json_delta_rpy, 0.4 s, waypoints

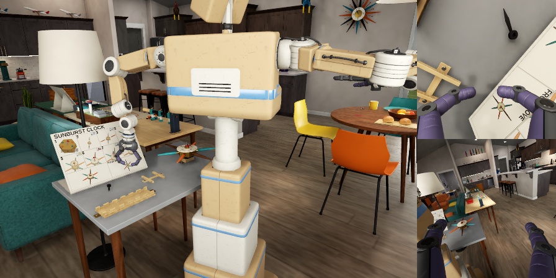R 234 -452 494, 54 83 -14, 79 -55 -27, 126, tips 0 -74 146, 0 74 147. L -37 522 80, 1 16 -99, -30 94 15, 30, tips 0 24 130, 0 -23 131. Base. Camera -1069 -385 637, 87 38 -31, 40 -92 -2

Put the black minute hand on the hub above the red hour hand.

{"right": {"position": {"x": -0.3, "y": 0.2, "z": 0.1}}, "left": {"position": {"x": -101.0, "y": 48.7, "z": -46.0}, "rotation": {"roll": -8.7, "pitch": 0.2, "yaw": 24.4}, "thumb": {"thumb_x": 0.0, "thumb_y": -0.3, "thumb_z": 0.0}, "index": {"index_x": 0.0, "index_y": 0.1, "index_z": -0.1}}}
